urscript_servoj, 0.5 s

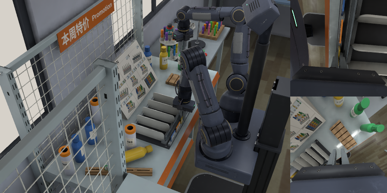R joints -2 10 -10 89 -18 79 30, 425 -341 272, 0 1 -100, -57 -82 0, 14. L joints -49 45 -5 119 -21 32 154, 293 -36 38, 0 0 -100, 100 0 0, 3. Torso joints 541. Base. Camera -113 1234 1278, 35 -69 -64, -90 -43 -2
servoj([-0.0269, 0.1756, -0.1734, 1.5476, -0.3171, 1.3810, 0.5174]) # right
rq_move(222) # right
servoj([-0.8514, 0.7933, -0.0856, 2.0747, -0.3618, 0.5534, 2.6841]) # left
rq_move(248) # left
set_torso([0.541])
set_base([0.000, 0.000, 0.0000])

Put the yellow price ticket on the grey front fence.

servoj([-0.8513, 0.8061, -0.0886, 2.0736, -0.3634, 0.5426, 2.6856]) # left
rq_move(223) # left
